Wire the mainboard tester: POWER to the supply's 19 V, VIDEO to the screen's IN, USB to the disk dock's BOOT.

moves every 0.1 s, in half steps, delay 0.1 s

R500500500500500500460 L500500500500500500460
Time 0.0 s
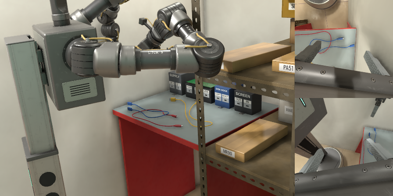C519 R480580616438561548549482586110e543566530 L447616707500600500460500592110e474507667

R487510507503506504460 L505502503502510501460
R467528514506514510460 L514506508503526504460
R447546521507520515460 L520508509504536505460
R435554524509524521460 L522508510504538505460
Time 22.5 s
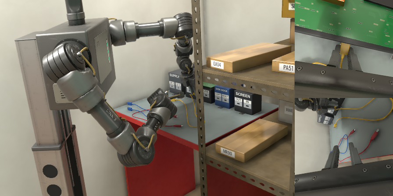C519 R511643639517543588544577454025e479640523 L553665726526594522564500423020e537559664

hold
L501498503
L498500499500500500500
hold
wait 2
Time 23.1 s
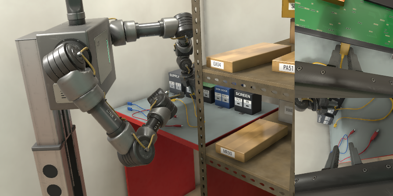C519 R511643639517544588544577454025e479640523 L553665726526594522563500423020e537558664

hold
hold
L496500498
hold
hold
L500498500500500500500
hold
hold
hold
L500500500500500500515
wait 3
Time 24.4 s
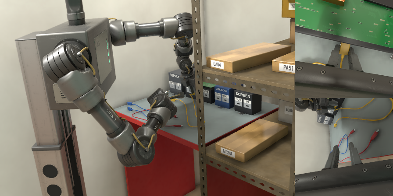C519 R511643639517544588544577454025e479640523 L553665726526594521563500423029e537559664

hold
L498498499
L496488495
L490466490
L485450482501504503489
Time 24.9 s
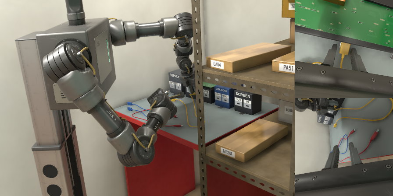C519 R511643639517544588544577454025e479640523 L552664726526594521563500423035e537558664

L480452473500518509500
L478464465498530512500
L475478463497534514500
L470488468497534514500
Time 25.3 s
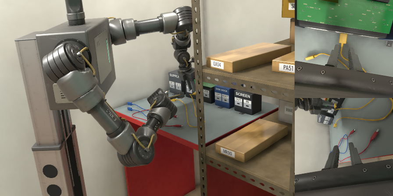C519 R511643639517543588544577454025e479640523 L549655721523595518554503416024e537550659

L460494478496534511500
L455498491496534511500
L455502507498534512500
L458506518497534514500
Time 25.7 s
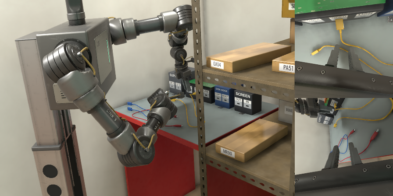C519 R511643639517543588544577454025e479640523 L541653716518598511531505405024e537549659

L461508525496534511500
L466508529496534511500e491510550
L469510531496534511500
L472510530498534512500
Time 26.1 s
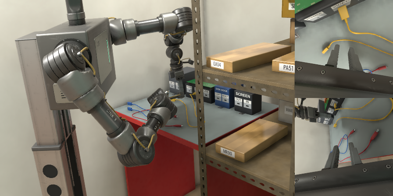C519 R511643639517544588544577454025e479640523 L533654721511599505506505400024e536552667

L472510530499536511500
L474512531497536510500
L474514531496534511500
L478518531499534511500
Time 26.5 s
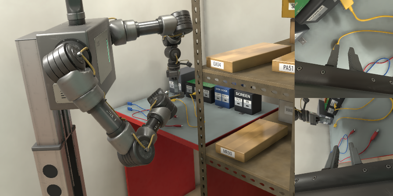C519 R511643639517544588544577454025e479640523 L527657727504600501480502402024e534557675

L481522526499534511500
L486522517498530508500
L492512510
L498504504499504502500
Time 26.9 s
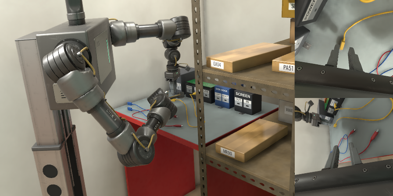C519 R511643639517544588544577453025e479640523 L523661733497600499457498410024e532563680

hold
hold
L498516499
L500534500
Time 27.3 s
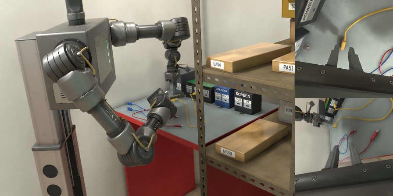C519 R511643639517544588544577454025e479640523 L523662733496600499455497411024e532564681

L500540500501502498500
L500536500
L501528498
L501522498
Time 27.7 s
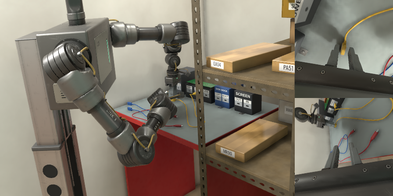C519 R511643639517544588544577453025e479640523 L522669733496600499454498411024e531569681

L500512500
hold
hold
L499498497500500500476
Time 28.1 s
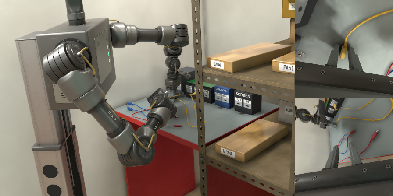C519 R511643639517544588544577454025e479640523 L523672733496600499454498411024e531572682

hold
L500500500
hold
hold
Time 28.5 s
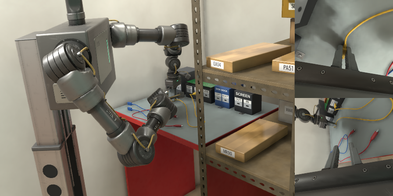C519 R511643639517544588544577454025e479640523 L523672733496600499454498411009e531572681

hold
L500480500499492502500
R500500500499500497500 L498458499496484503500
R504500500492504486500 L499446490496478500500
R508502502481508476500 L499446481496474500500
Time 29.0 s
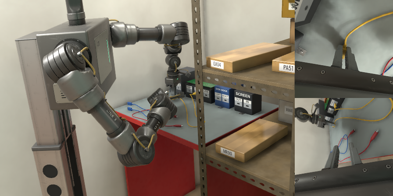C519 R511643639518544588544577453025e479640523 L523668733496600498459496409008e531568682

R510500503477508471500 L502450467496470500500
R511502501476506469500 L502456455496468500500e512448474
R513502501477506467500 L501464444496466500500e510450469
R513500501477504467500 L502470435493464501500
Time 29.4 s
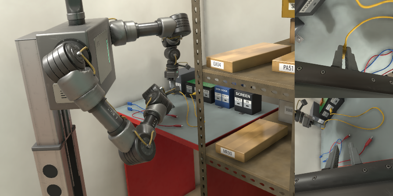C519 R513643639531551580555559441025e480640526 L523658727497600494479494402008e533558679

R511498501480500466500 L502474430493464501500
R511498504482498467500 L503478428494464499500
R513498505483498465500 L502482426496462500500
R513496505484496466500 L503484424496460500500
